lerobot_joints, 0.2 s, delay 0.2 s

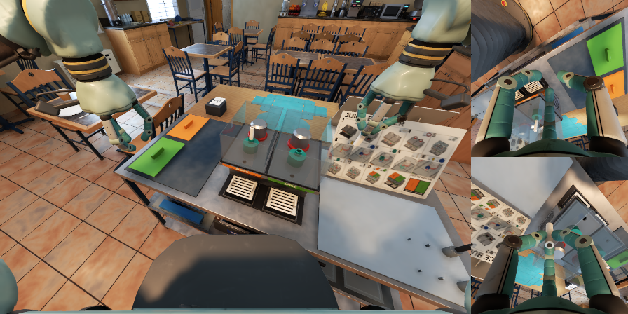R joints 116 57 -87 101 -129 145 93, 437 -340 377, 0 0 -100, 23 97 0, 9, tips 0 -13 146, 11 6 146, -11 6 146. L joints 114 51 -84 112 -116 135 83, 408 252 365, 1 0 -100, 37 93 0, 30, tips 0 23 147, 20 -11 147, -20 -12 147. Torso joints 360. Base. Camera 106 -1 616, 69 0 -72, 0 -100 0
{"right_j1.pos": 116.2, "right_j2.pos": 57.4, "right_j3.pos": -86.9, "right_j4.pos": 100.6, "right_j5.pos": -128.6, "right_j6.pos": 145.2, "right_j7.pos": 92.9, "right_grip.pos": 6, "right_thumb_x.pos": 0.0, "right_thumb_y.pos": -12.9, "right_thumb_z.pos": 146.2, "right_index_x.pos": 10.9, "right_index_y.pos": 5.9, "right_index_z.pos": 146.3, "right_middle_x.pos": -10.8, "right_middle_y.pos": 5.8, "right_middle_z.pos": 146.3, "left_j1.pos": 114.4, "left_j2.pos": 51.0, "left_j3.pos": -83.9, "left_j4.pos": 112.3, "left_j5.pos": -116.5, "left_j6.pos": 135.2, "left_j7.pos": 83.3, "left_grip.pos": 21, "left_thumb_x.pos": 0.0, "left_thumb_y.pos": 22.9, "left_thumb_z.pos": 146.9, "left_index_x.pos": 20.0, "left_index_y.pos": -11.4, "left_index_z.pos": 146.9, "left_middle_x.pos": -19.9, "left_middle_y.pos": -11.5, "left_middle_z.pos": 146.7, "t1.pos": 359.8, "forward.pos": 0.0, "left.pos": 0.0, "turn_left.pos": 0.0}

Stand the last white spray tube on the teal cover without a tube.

{"right_j1.pos": 111.1, "right_j2.pos": 41.9, "right_j3.pos": -82.2, "right_j4.pos": 92.6, "right_j5.pos": -129.2, "right_j6.pos": 143.1, "right_j7.pos": 104.6, "right_grip.pos": 0, "right_thumb_x.pos": 0.0, "right_thumb_y.pos": -3.2, "right_thumb_z.pos": 141.6, "right_index_x.pos": -2.8, "right_index_y.pos": -1.5, "right_index_z.pos": 138.7, "right_middle_x.pos": 3.4, "right_middle_y.pos": -1.4, "right_middle_z.pos": 137.6, "left_j1.pos": 114.4, "left_j2.pos": 51.0, "left_j3.pos": -83.8, "left_j4.pos": 112.4, "left_j5.pos": -116.4, "left_j6.pos": 135.2, "left_j7.pos": 83.3, "left_grip.pos": 21, "left_thumb_x.pos": 0.0, "left_thumb_y.pos": 23.0, "left_thumb_z.pos": 147.0, "left_index_x.pos": 19.5, "left_index_y.pos": -11.7, "left_index_z.pos": 147.0, "left_middle_x.pos": -20.3, "left_middle_y.pos": -11.1, "left_middle_z.pos": 146.8, "t1.pos": 359.8, "forward.pos": 0.0, "left.pos": 0.0, "turn_left.pos": 0.0}
